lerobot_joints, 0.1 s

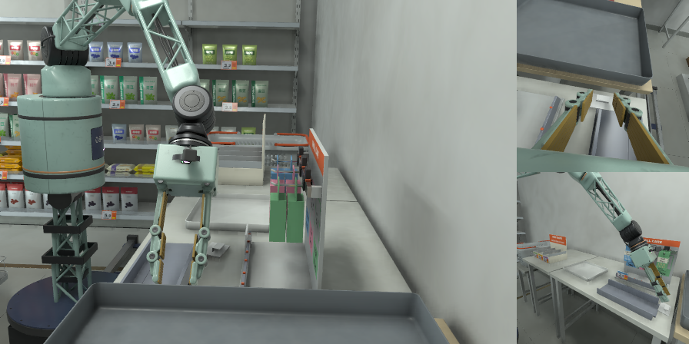R joints 53 71 66 118 -25 88, 618 -988 79, -1 -60 -80, -100 -3 4, 52. Torso joints 222. Base. Camera 780 -1811 458, -2 97 -22, 100 2 2
{"j1.pos": 53.0, "j2.pos": 70.7, "j3.pos": 66.1, "j4.pos": 118.3, "j5.pos": -25.0, "j6.pos": 87.9, "grip.pos": 30, "t1.pos": 221.7, "forward.pos": 0.0, "left.pos": 0.0, "turn_left.pos": 0.0}

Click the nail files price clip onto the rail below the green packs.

{"j1.pos": 52.8, "j2.pos": 71.4, "j3.pos": 65.2, "j4.pos": 116.1, "j5.pos": -26.3, "j6.pos": 91.8, "grip.pos": 30, "t1.pos": 221.8, "forward.pos": -0.1, "left.pos": 0.0, "turn_left.pos": 0.0}
